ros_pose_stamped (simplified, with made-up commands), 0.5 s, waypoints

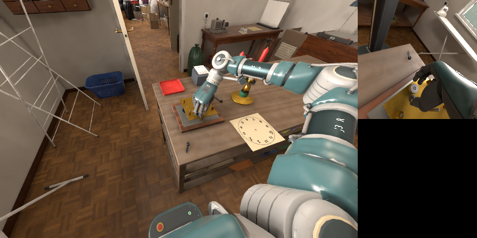R 457 -274 933, -1 -1 -100, -42 91 0, 33, tips 15 23 124, 24 71 126, 6 71 125, -10 40 66, -21 39 60. Base. Head -20 50. Camera 126 -31 1352, 60 -22 -77, -34 -94 0
pose: {position: {x: 0.4569, y: -0.2737, z: 0.9331}, orientation: {x: 0.212, y: -0.977, z: 0.002, w: 0.004}}
gripper: {position: 0.0327}
thumb: {thumb_x: 0.0150, thumb_y: 0.0232, thumb_z: 0.1238}
index: {index_x: 0.0239, index_y: 0.0710, index_z: 0.1258}
middle: {middle_x: 0.0065, middle_y: 0.0708, middle_z: 0.1251}
ring: {ring_x: -0.0097, ring_y: 0.0404, ring_z: 0.0663}
little: {little_x: -0.0213, little_y: 0.0388, little_z: 0.0599}
base: {forward: 0.0000, left: 0.0000, turn_left: 0.000}
head: {pan: -0.348, tilt: 0.874}

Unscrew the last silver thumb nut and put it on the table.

pose: {position: {x: 0.4550, y: -0.2731, z: 0.9311}, orientation: {x: -0.155, y: -0.988, z: -0.003, w: -0.001}}
gripper: {position: 0.0197}
thumb: {thumb_x: 0.0151, thumb_y: 0.0286, thumb_z: 0.1239}
index: {index_x: 0.0240, index_y: 0.0642, index_z: 0.1252}
middle: {middle_x: 0.0065, middle_y: 0.0620, middle_z: 0.1251}
ring: {ring_x: -0.0097, ring_y: 0.0400, ring_z: 0.0657}
little: {little_x: -0.0211, little_y: 0.0388, little_z: 0.0599}
